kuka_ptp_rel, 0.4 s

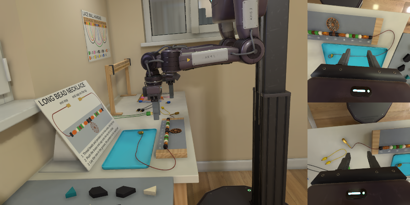R joints -12 0 -4 102 -58 -91 61, 349 -142 134, -1 0 -100, -1 100 0, 50. L joints -8 -3 10 100 -31 -93 20, 399 239 143, -1 0 -100, 0 100 0, 50. Torso joints 919. Base. Camera 305 1141 417, 11 -96 -24, -99 -9 -8

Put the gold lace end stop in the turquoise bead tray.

R: PTP_REL {A1 -0.03, A2 0.10, A3 0.05, A4 -0.03, A5 0.03, A6 0.13, A7 -0.05}
R: GRIP(50.3)
L: PTP_REL {A1 0.26, A2 0.16, A3 -0.05, A4 -0.45, A5 0.07, A6 0.19, A7 0.01}
